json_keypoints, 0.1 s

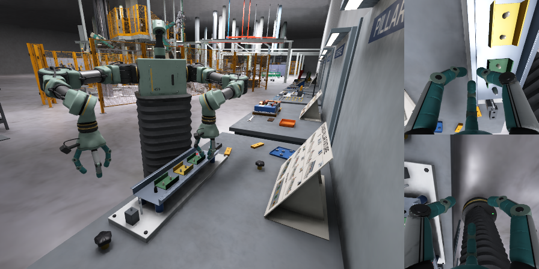R 542 -351 135, 0 1 -100, -96 -29 0, 69, tips 0 -42 147, 37 21 147, -37 21 146. L 543 87 121, -3 -2 -100, -40 -92 3, 23, tips 0 19 147, 17 -10 147, -17 -10 147. Base. Camera 1271 -225 492, -88 35 -33, 37 93 1
{"right": {"points": [542.5, -352.0, 255.2, 584.7, -338.7, 135.2, 499.7, -364.0, 135.2], "thumb": [0.0, -42.3, 146.6], "index": [36.6, 21.1, 146.7], "middle": [-36.7, 21.4, 146.3]}, "left": {"points": [547.3, 90.1, 241.3, 534.9, 67.9, 122.1, 551.9, 106.9, 120.7], "thumb": [0.0, 19.4, 146.9], "index": [16.6, -9.5, 147.2], "middle": [-16.8, -9.6, 146.7]}, "base": [0.0, 0.0, 0.000]}

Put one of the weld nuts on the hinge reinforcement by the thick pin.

{"right": {"points": [542.6, -352.2, 255.0, 584.8, -339.0, 134.9, 499.7, -364.3, 135.0], "thumb": [0.0, -42.7, 146.5], "index": [36.7, 21.4, 146.6], "middle": [-36.7, 21.6, 146.3]}, "left": {"points": [528.3, 173.1, 241.4, 524.5, 150.0, 121.8, 524.9, 192.4, 121.1], "thumb": [0.0, 19.6, 147.1], "index": [16.5, -9.3, 147.2], "middle": [-16.9, -9.6, 146.7]}, "base": [0.0, 0.1, 0.000]}
